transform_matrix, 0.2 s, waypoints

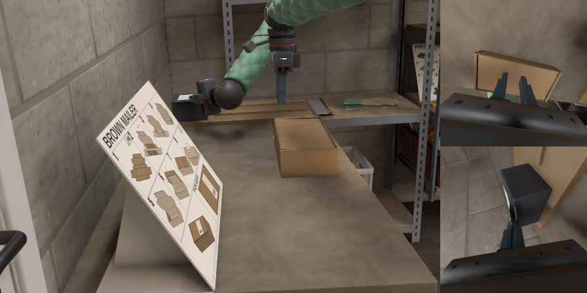R 961 -383 100, 57 -80 -20, -12 17 -98, 0. L 708 -22 174, 4 0 -100, -4 -100 0, 25. Base. Camera 838 1195 463, 3 -95 -32, -100 -1 -6
right matrix: -0.814 -0.115 0.570 0.961 -0.581 0.166 -0.797 -0.383 -0.003 -0.979 -0.202 0.100; gripper: 0.000
left matrix: 0.999 -0.039 0.036 0.708 -0.039 -0.999 0.001 -0.022 0.036 -0.002 -0.999 0.174; gripper: 0.025
base: 0.000 0.000 0.000

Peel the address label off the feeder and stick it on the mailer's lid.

right matrix: -0.814 -0.121 0.569 0.958 -0.581 0.167 -0.796 -0.380 0.001 -0.978 -0.206 0.118
left matrix: 0.998 -0.039 0.040 0.707 -0.039 -0.999 0.002 -0.021 0.040 -0.003 -0.999 0.174
